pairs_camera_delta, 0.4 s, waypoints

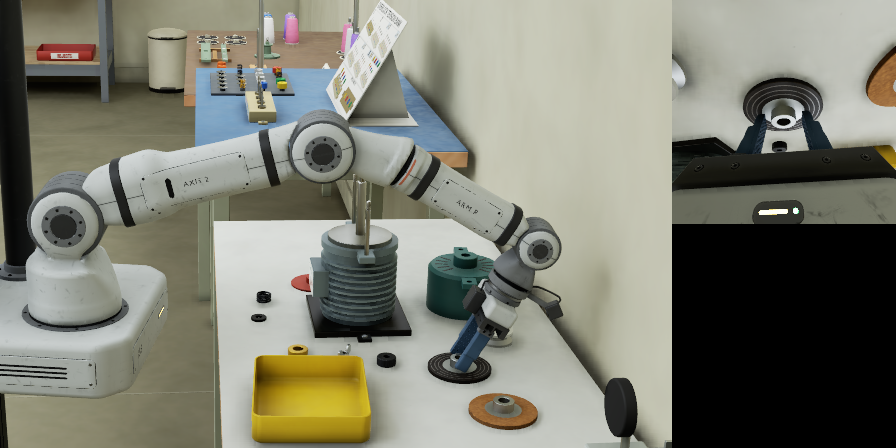R 204 215 1825, -49 83 27, 3 33 -94, 46. Base. Camera 1531, 3 -95 -32

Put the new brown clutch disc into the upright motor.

position x=+12 y=-32 z=-46 rotation rx=-0.6 ry=+16.7 rz=+5.7 | base forward=+0 left=+0 turn_left=+0.0
